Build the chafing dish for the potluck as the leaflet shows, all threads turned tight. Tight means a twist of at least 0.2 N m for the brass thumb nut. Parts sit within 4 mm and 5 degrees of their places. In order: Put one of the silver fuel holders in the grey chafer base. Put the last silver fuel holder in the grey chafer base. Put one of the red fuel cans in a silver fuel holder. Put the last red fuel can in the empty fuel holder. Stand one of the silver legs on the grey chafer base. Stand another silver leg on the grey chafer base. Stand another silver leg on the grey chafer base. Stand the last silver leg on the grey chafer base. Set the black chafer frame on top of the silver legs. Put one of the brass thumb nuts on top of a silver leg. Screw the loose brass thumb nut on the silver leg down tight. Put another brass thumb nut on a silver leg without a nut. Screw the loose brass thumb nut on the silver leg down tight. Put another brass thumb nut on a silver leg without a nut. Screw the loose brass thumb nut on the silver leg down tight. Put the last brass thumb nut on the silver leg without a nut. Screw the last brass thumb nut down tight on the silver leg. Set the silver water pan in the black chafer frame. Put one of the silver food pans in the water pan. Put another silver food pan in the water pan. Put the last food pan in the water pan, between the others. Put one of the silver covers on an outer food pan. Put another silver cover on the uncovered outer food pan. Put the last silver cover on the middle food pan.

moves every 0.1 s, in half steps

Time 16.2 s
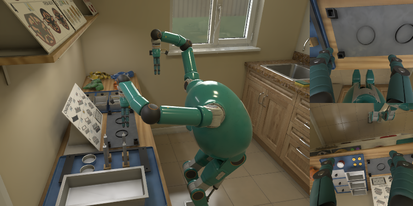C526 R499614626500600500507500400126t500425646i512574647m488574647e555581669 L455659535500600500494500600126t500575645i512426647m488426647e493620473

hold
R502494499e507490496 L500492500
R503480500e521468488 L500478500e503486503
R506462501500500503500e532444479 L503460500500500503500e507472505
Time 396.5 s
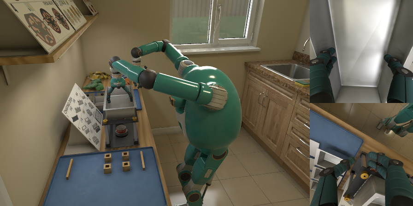C526 R466642622500600500565500424031t500476645i512524646m488523646e516583677 L443640559501600501401501484117t500565646i512430647m488430647e490587501

hold
hold
hold
hold
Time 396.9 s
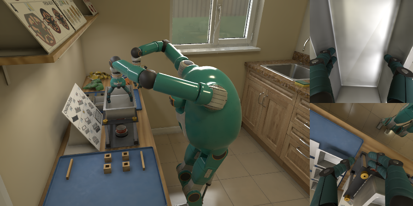C526 R466642622500600500565500424031t500476645i512524646m488523646e516584677 L443639559501600500401501484117t500565646i512431647m488430647e490587501

hold
L500486500
L500478500
L502482499501500502500
L502492499
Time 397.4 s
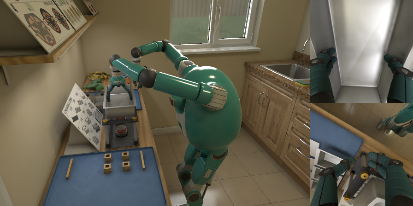C526 R466642622500600500565500424031t500476645i512524646m488523646e516584677 L443637559500600501401500484117t500565646i512431647m488430647e491586501

hold
hold
hold
L500498500
L498500501
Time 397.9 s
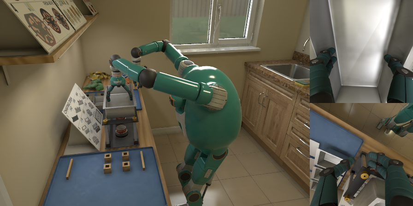C526 R466642622500600500565500424031t500476645i512524646m488523646e516584677 L443637558500600501401500484117t500565646i512431647m488430647e491586500

L496502501499500498500
L497502500
L500502500
L500504500
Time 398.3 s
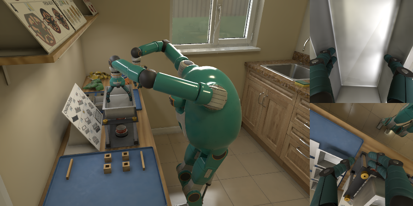C526 R466642622500600500565500424031t500476645i512524646m488523646e516584677 L442639559501600500401501484117t500565646i512431647m488430647e490587502

L500504500
L500504500
L501504502
L503504500
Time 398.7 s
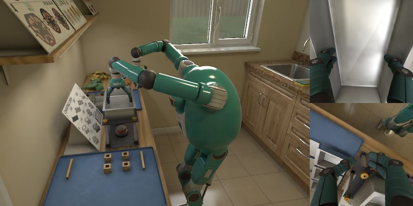C526 R466642622500600500565500424031t500476645i512524646m488523646e516584677 L442641559501600500401501484117t500565646i512431647m488430647e490588501

L502506499
L500506500
L500504500
hold
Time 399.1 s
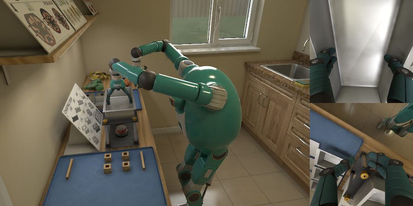C526 R466642622500600500565500424031t500476645i512524646m488523646e516584677 L442643559501600500401501484117t500565646i512431647m488430647e490589501

hold
hold
L500484500
L500472500
L501468502
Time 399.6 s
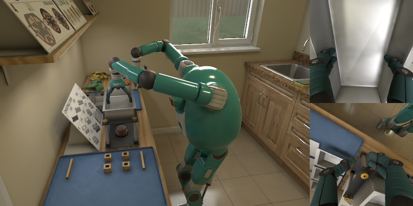C526 R466642622500600500565500424031t500476645i512524646m488523646e516584677 L442640559501600500401501484117t500565646i512431647m488430647e490588501

L503474500
L502484499
hold
L500496500
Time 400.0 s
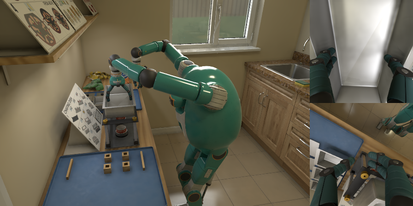C526 R466642622500600500565500424031t500476645i512524646m488523646e516584677 L442637559501600500401501484117t500565646i512431647m488430647e491586502

hold
hold
L501498502
L503500500
L502502499
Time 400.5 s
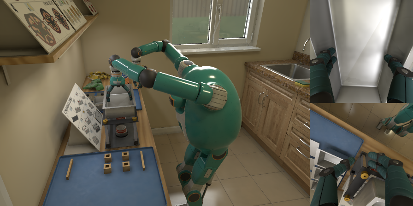C526 R466642622500600500565500424031t500476645i512524646m488523646e516584677 L443638559501600500401501484117t500565646i512431647m488430647e491586502

L502502499500500503500
L500502500
L500504500500500500500
L501504502
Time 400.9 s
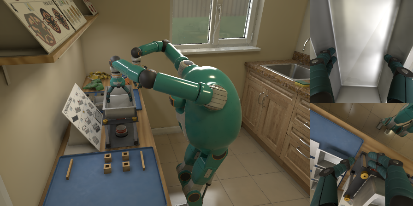C526 R466642622500600500565500424031t500476645i512524646m488523646e516584677 L443639559500600500401500484117t500565646i512431647m488430647e490587501

L503504500
L502504499
L502504499
L500504500
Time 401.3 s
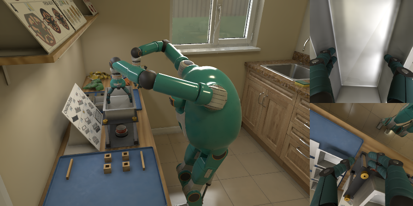C526 R466642622500600500565500424031t500476645i512524646m488523646e516584677 L443641559500600500401500484117t500565646i512431647m488431647e490588501

L500506500
L500504500
L500500500
hold
hold
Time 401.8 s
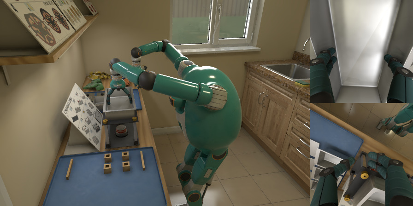C526 R466642622500600500565500424031t500476645i512524646m488523646e516584677 L442643559500600500401500484117t500565646i512431647m488431647e490589501

hold
L503482500
L503468500
L500464500
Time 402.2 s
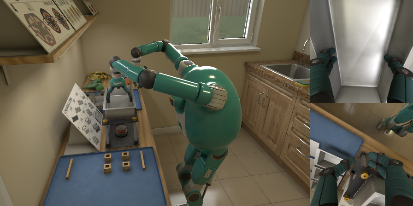C526 R466642622500600500565500424031t500476645i512524646m488523646e516584677 L443639559500600500401500484117t500565646i512431647m488431647e490587501

L500474500
L503484500
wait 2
L500496500
hold
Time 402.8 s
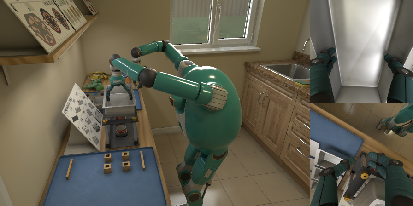C526 R466642622500600500565500424031t500476645i512524646m488523646e516584677 L443637559500600500401500484117t500565646i512431647m488431647e491586501

L499500498
L499504498
L497506500
L497504500
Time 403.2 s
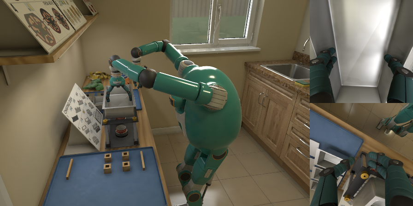C526 R466642622500600500565500424031t500476645i512524646m488523646e516584677 L442638559500600500401500484117t500565646i512431647m488431647e491587502

L499504498
L502504499
L500504500
L500502500
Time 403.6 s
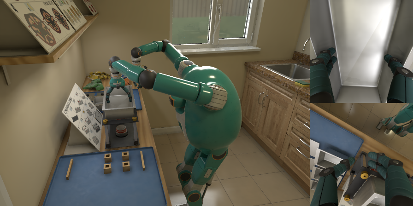C526 R466642622500600500565500424031t500476645i512524646m488523646e516584677 L442640558500600500401500484117t500565646i512431647m488431647e490587501

L501504502
L501504502
L502506499
L502506499
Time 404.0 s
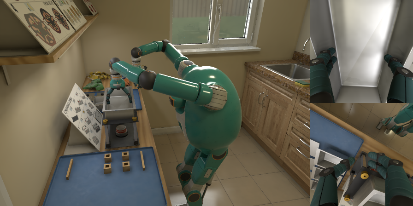C526 R466642622500600500565500424031t500476645i512524646m488523646e516584677 L442642558500600500401500484117t500565646i512431647m488431647e490588501

L500506500
L500506500
L500508500
L500508500
